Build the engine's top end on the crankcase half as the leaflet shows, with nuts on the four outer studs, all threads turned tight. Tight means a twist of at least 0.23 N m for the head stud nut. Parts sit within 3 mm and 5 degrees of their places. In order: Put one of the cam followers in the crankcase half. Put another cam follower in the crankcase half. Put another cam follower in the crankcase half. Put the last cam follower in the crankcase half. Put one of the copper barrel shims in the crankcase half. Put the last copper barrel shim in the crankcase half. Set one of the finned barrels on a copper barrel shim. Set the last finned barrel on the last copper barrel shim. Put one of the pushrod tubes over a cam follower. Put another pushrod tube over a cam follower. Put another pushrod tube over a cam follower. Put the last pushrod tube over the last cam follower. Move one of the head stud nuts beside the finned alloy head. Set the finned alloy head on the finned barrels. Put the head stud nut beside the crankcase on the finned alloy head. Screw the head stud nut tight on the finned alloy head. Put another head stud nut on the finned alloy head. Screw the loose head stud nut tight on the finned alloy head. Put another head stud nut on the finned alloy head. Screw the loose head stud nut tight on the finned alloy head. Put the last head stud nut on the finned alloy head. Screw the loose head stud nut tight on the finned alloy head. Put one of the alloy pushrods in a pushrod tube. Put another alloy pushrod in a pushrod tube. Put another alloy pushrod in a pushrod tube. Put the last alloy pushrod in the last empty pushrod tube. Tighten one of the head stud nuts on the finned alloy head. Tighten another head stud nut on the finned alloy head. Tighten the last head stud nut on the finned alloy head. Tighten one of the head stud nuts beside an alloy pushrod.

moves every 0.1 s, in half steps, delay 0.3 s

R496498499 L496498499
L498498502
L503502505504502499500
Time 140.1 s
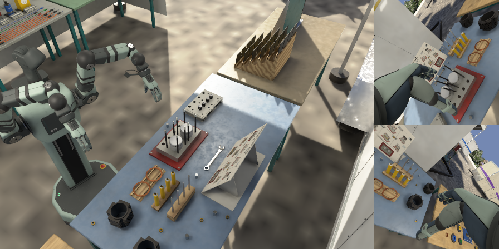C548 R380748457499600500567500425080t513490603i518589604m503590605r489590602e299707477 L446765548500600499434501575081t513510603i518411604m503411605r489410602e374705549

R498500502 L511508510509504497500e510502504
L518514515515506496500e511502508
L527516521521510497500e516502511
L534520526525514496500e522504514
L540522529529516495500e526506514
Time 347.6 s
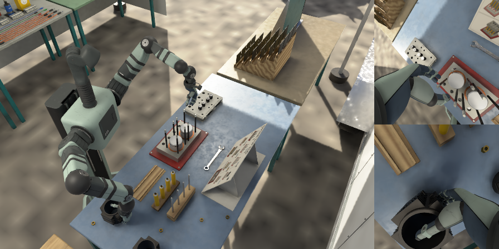C548 R407839420425555537550584477080t513489603i518592603m504590605r490591602e392735398 L497785553468582452453443433040t512487604i520435605m506434606r492466555e445712590

Rt500513501i500493502
Rt499512500
Rt499511500
Rt500511500
R498496502t500511500
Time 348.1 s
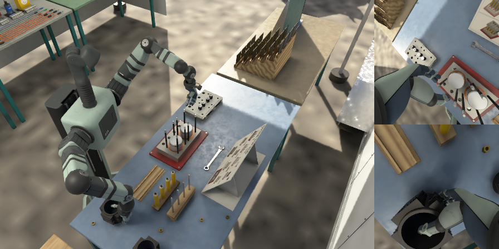C548 R407839420425555537550584478077t513501604i518592603m504590605r490591602e392735398 L497785553468582452453443433040t512487604i520435605m506434606r492466555e445712590

Rt500511500
Rt500505500i499492502m500499500
Rt500504499i499488503m500497500r500498501
Rt501512497i499482504m500493501r500496501
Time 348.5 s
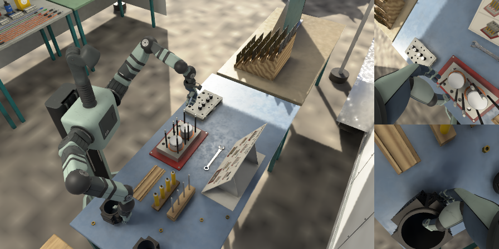C548 R407839420425555537550584478064t513514604i518592603m504590605r490591602e392735398 L497785553468582452453443433040t512487604i520435605m506434606r492466555e445712590

Rt502523492i499475504m500490501r500495502
Rt502523492i499474504m500490501r500495501
Rt502521493i499470502m500486500r500494501
Rt501515496i499468502m500485500r500493501
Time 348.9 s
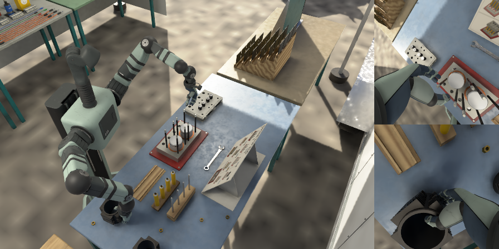C548 R407839420425555537550584478053t513522603i518590603m504588605r490590602e392735398 L497785553468582452453443433040t512487604i520435605m506434606r492466555e445712590

hold
Ri499472502r500493502
hold
hold
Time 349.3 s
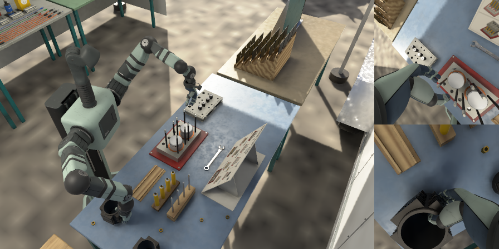C548 R407839420426556536551583477047t513528601i518589603m503586605r490589602e391735398 L497785553468582452453443433040t512487604i520435605m506434606r492466555e445712590

R498484502i499471502r500494501
R498474502e496492501
R500468502t502518493i500471502m500487500r500496501
R502468502
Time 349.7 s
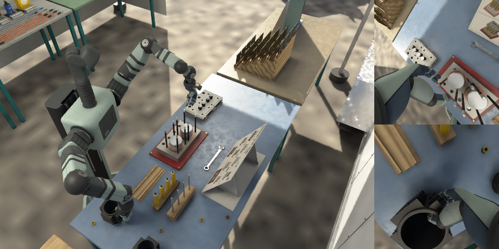C548 R407839420426556536551583478047t513528601i518589603m503587605r490589602e390735398 L497785553468582453453443432040t512487604i520435605m506434606r492466555e445712590

R504460501
R504462503t501515495r500494501
R502476502m500487501r500495501
R500488502
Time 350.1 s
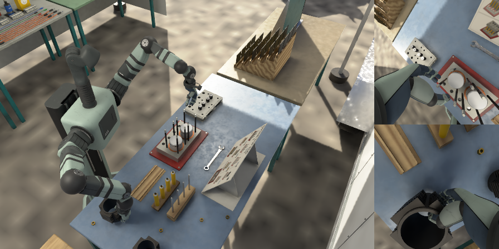C548 R407833420426556536551583477045t514531600i518590603m503587605r489590602e388732398 L497785553468582453453443432040t512487604i520435605m506434606r492466555e445712590

hold
hold
R500468502
R500444502
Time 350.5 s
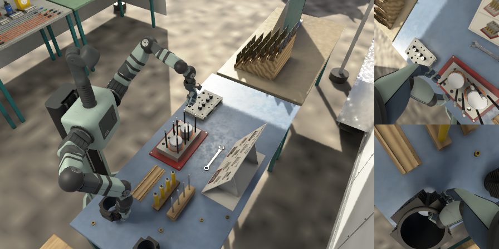C548 R407831420425556536551583477045t514531600i518590603m503587605r489590602e387731398 L497785553468582453453443432040t512487604i520435605m506434606r492466555e445712590

R500432502
R499430504501500504500
R507432509
R515438521
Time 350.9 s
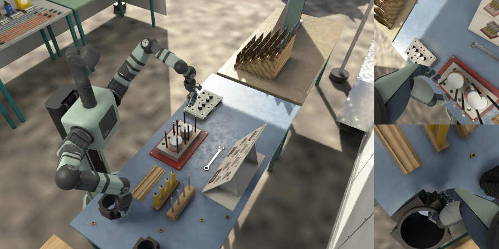C548 R407823420426556536551583477045t514531600i518590602m503588605r489590602e383726400 L497785553468582453453443432040t512487604i520435605m506434606r492466555e445712590

R527442545502502502500
R539444567502504502500
R546444577500504502500
R545444581500504502500e539482533
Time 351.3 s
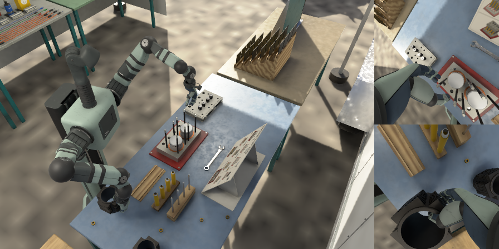C548 R410811424426556537551583477045t514531600i518590602m503588605r489590602e381719404 L497785552468582453453443432040t512487604i520435605m506434606r492466555e445712590

R545444581502504502500e539486531
R544446576502504502500e540482539
R544446576502504502500e541480545
R544444576502504502500e541480547
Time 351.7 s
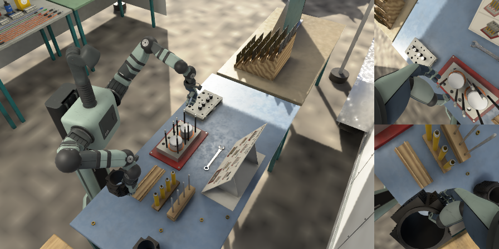C548 R420800441427556538550583475045t514531600i518590602m503588605r489590602e388714410 L497785553468582452454443433040t512487604i520435605m506434606r492466555e445712590

R546444577504504503500e540482549
R546444579504504503500e540484551
R544444576502504502500e537486555
R542446576e537488559
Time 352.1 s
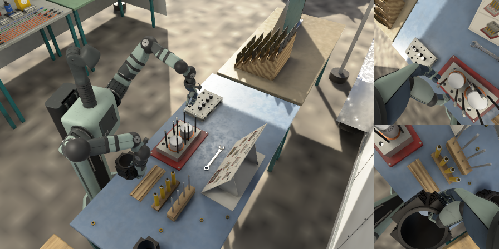C548 R431789458428556540550583474045t514531600i518590602m503588605r489590602e396710420 L497785553468582452453443433040t512487604i520435605m506434606r492466555e445712590

R541448572502504502500e535490561
R537450567e530490562
R528458551502502502500e524492553
R519470534502502502500e516496537
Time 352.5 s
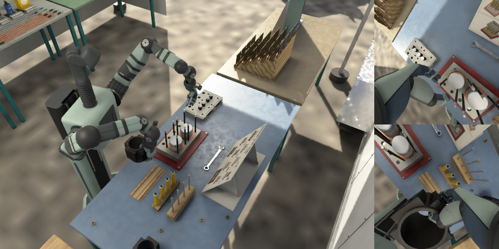C548 R441779475429556542549583472045t514531600i518590602m503588605r489590602e403707432 L497785553468582452454443433040t512487604i520435605m506434606r492466555e445712590

R508482515e509500520
Re503500509
hold
hold
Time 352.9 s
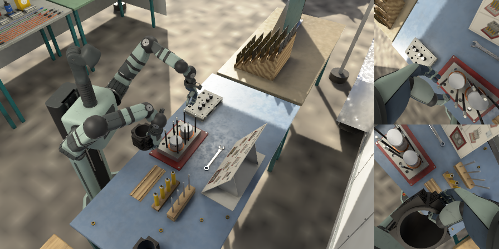C548 R446774484429556543548583471045t514531600i518590602m503588605r489590602e407706440 L498785553468582452454443433040t512487604i520435605m506434606r492466555e445712590

B500501500
B503507500
B509518500
B516530501
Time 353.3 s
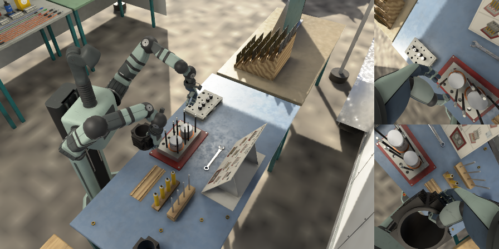C548 R446774483429556543548583471045t514531600i518590602m503588605r489590602e407706440 L497785553468582452453443433040t512487604i520435605m506434606r492466555e445712590

B521540501
B524547501
B526552501
B526553502
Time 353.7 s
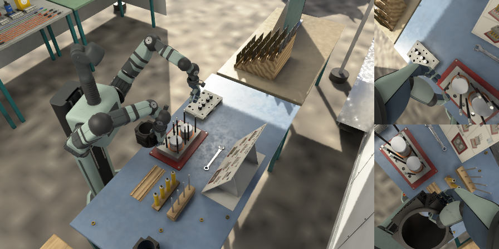C548 R455774492430556543549583472045t513531600i518590602m503588605r489590602e417706449 L507785562468582453453443432040t512487604i520435605m506434606r492466555e455712600

B525549501
B522543501
B518535501
B512524500
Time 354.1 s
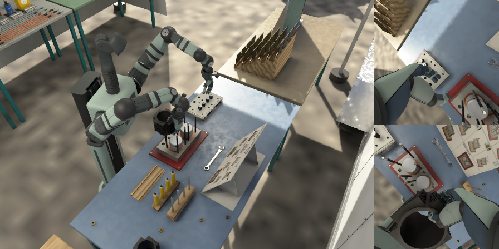C548 R475774512429556542549583471045t514531600i518590602m503588605r489590602e435706467 L526786582468582452454442433040t512487604i520435605m506434606r492466555e472712618

B506511500
hold
hold
hold
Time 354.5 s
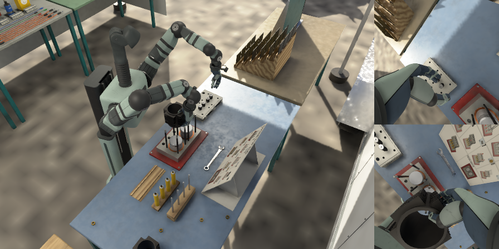C548 R484774521429556542548583471045t514531600i518590602m503588605r489590602e444706475 L535786591468582452454442432040t512487604i520435605m506434606r492466555e481712627

R501494504501500504500
hold
hold
hold
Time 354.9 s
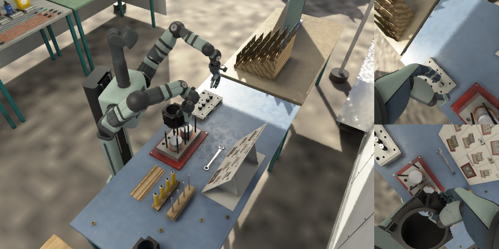C548 R482774519429556543549583472045t514531600i518590602m503588605r489590602e444706476 L533785589469582452454443432040t512487604i520435605m506434606r492466555e481712627

hold
hold
R490508498
R488526500
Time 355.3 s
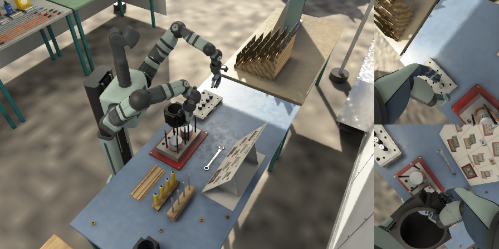C548 R483774520429556543548583472045t514531600i518590602m503588605r489590602e444706476 L534785590468582452454443432040t512487604i520435605m506434606r492466555e481712627

R490532498
R494526497502500500500
R496512497
hold
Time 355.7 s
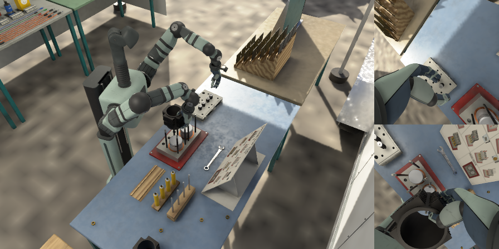C548 R482780520429556543548583472045t514531600i518590602m503588605r489590602e446709473 L534785590468582452454443432040t512487604i520435605m506434606r492466555e481712627

R496492499
hold
hold
hold
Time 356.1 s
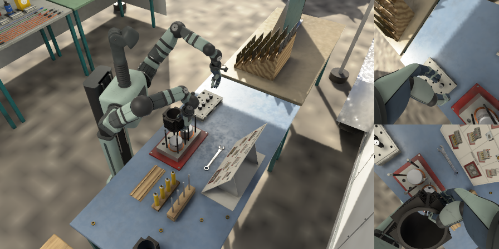C548 R481782520429556543549583472045t514531600i518590602m503588605r489590602e447710472 L534785590468582452454443432040t512487604i520435605m506434606r492466555e481712627

R496492497
R494492497
hold
hold
hold
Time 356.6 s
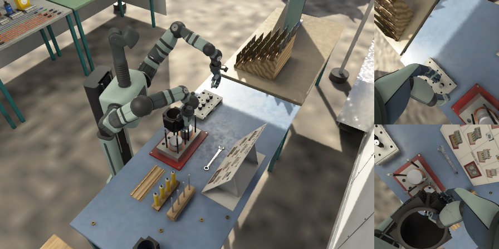C548 R481782520429556543549583472045t514531600i518590602m503588605r489590602e446710471 L534785590468582452454443432040t512487604i520435605m506434606r492466555e481712627

R498514500
R498538500502498502500
R496556497
R498562498
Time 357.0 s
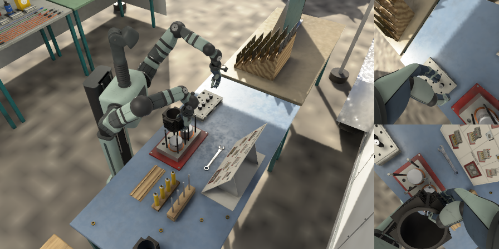C548 R481784520429556543549583472045t514531600i518590602m503587605r489590602e447711471 L534785590468582452454443432040t512487604i520435605m506434606r492466555e481712627

R496566497
R496562497
R496550499
R496534499
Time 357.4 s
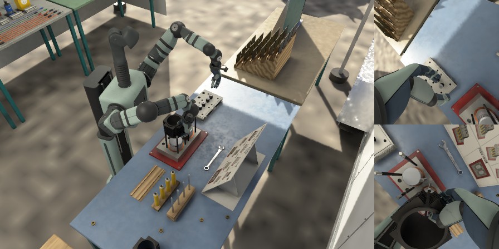C548 R481799520429556542549583473045t514531600i518590602m503588605r489590602e453718469 L534785590468582452454443432040t512487604i520435605m506434606r492466555e481712627

R496514499
hold
hold
hold
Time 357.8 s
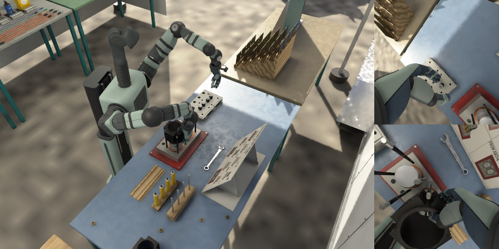C548 R481809520429556542549583473045t514531600i518590602m503588605r489590602e457723469 L534785590468582452454443432040t512487604i520435605m506434606r492466555e481712627

R498500498
R498510498
R498514498
R498514498
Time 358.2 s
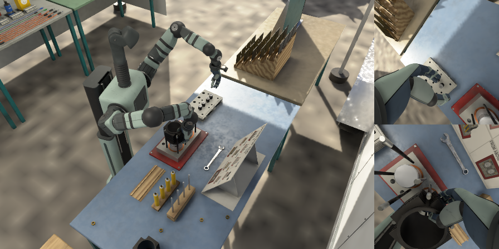C548 R481810520429556542549583473045t514531600i518590602m503588605r489590602e457723469 L534785590468582452454443432040t512487604i520435605m506434606r492466555e481712627

R496518497
R496522499
R496526499
R496528499
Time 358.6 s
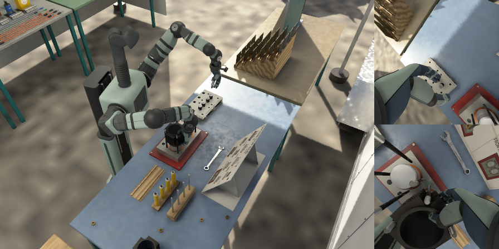C548 R482815520429556542549583473045t514531600i518590602m503588605r489590602e459726469 L534785590468582452454443432040t512487604i520435605m506434606r492466555e481712627

R496528499
R496526499
R494512499
R496498499
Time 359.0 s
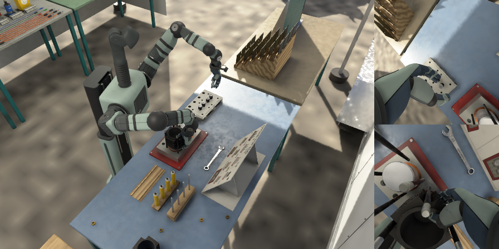C548 R482823520429556542549583473045t514531600i518590602m503588605r489590602e462731469 L534785590468582452454443432040t512487604i520435605m506434606r492466555e481712627

hold
hold
R494502499500498500500t501511497i499479504m500490501r500496501
Rt500504499i500493502m500497500r500499500
